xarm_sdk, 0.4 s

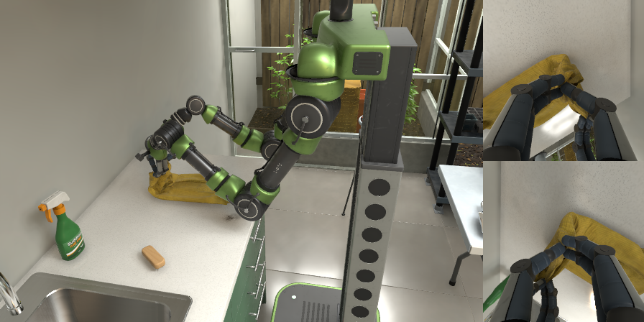R 658 -69 253, 25 17 -95, -80 -52 -31, 0, tips 0 -6 142, 12 6 144, -12 6 144. L 653 47 253, 23 -16 -96, 80 -52 28, 0, tips 0 4 141, 12 -7 144, -12 -7 144. Base. Camera 31 1168 994, 22 -84 -50, -97 -23 -5
right.set_servo_cartesian([658.1, -68.9, 253.4, -162.2, 0.1, -57.1])
right.set_gripper_position(0)
right.move_thumb(0.0, -5.8, 142.1)
right.move_index(11.5, 6.1, 144.2)
right.move_middle(-11.5, 5.8, 144.3)
left.set_servo_cartesian([652.6, 46.8, 253.1, 163.5, 0.5, 56.7])
left.set_gripper_position(0)
left.move_thumb(0.0, 4.1, 140.9)
left.move_index(11.5, -6.7, 144.1)
left.move_middle(-11.5, -6.7, 144.3)
base.move(0.0, 0.0, 0.0)

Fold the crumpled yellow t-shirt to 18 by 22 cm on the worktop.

right.set_servo_cartesian([615.4, -71.6, 267.8, -158.4, 0.6, -55.4])
right.move_thumb(0.0, 16.5, 128.4)
right.move_index(11.5, -11.8, 134.2)
right.move_middle(-11.5, -12.7, 135.0)
left.set_servo_cartesian([609.8, 45.0, 267.5, 159.2, 0.6, 55.0])
left.move_thumb(0.0, -16.4, 128.0)
left.move_index(11.5, 11.1, 135.0)
left.move_middle(-11.5, 11.5, 134.9)
base.move(-0.1, 0.0, 0.0)
